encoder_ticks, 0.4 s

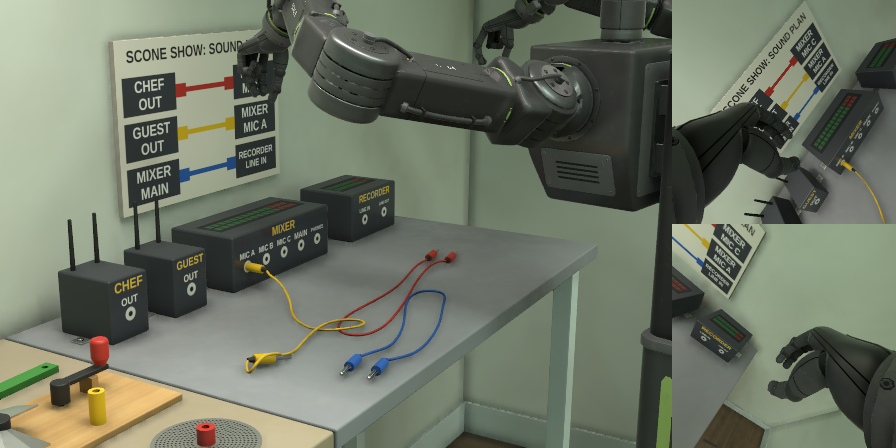R joints 139 77 -114 115 87 -65 31, 498 -317 359, 17 3 -98, 97 17 17, 25, tips 13 21 104, 20 58 105, 6 59 105, -8 34 55, -18 33 50. L joints 136 78 -112 116 86 -66 30, 496 319 352, 17 -3 -99, -97 18 -17, 25, tips 13 -21 104, 20 -58 106, 5 -58 105, -9 -34 55, -18 -33 50. Torso joints 759. Base. Camera -657 1398 533, 66 -71 -25, -73 -68 -1
3632,2924,747,3359,3038,1304,2395,25,13,21,104,20,58,105,6,59,105,-8,34,55,-18,33,50,3600,2936,773,3364,3031,1301,2386,25,13,-21,104,20,-58,106,5,-58,105,-9,-34,55,-18,-33,50,759,0,0,2048

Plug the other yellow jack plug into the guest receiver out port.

3632,2924,747,3359,3038,1304,2395,26,13,21,104,20,58,105,6,58,105,-9,34,55,-18,33,50,3551,3174,762,3450,3009,1297,2223,25,13,-21,104,21,-58,106,5,-58,105,-9,-34,55,-18,-33,49,759,0,0,2048
